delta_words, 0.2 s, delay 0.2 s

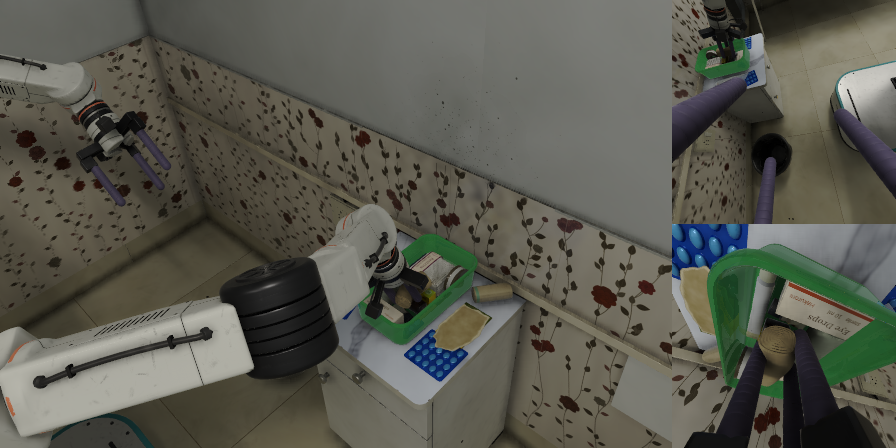R 53 858 793, 28 92 28, -88 36 -31, 35. L -447 640 937, 55 66 -50, -70 4 -71, 116. Camera 1430, -7 64 76, 99 10 0

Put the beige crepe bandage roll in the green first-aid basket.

R right 1 down 10 near 1 tipaway 0 close 8 L right 0 tipaway 0
